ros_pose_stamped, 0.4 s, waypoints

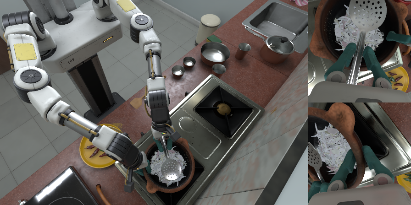R 693 -183 200, 40 13 -91, -46 -83 -32, 9. L 691 -77 240, 50 -29 -82, -50 -86 0, 14. Camera 796 -239 880, -36 36 -86, 70 71 0
right_pose: {position: {x: 0.6933, y: -0.1825, z: 0.1998}, orientation: {x: -0.940, y: 0.266, z: -0.178, w: 0.118}}
right_gripper: {position: 0.0090}
left_pose: {position: {x: 0.6909, y: -0.0769, z: 0.2402}, orientation: {x: 0.921, y: -0.247, z: 0.292, w: 0.081}}
left_gripper: {position: 0.0139}

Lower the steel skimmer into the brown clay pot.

right_pose: {position: {x: 0.6935, y: -0.1825, z: 0.1994}, orientation: {x: -0.940, y: 0.266, z: -0.179, w: 0.120}}
right_gripper: {position: 0.0062}
left_pose: {position: {x: 0.6931, y: -0.0780, z: 0.2188}, orientation: {x: 0.920, y: -0.247, z: 0.294, w: 0.079}}
left_gripper: {position: 0.0090}
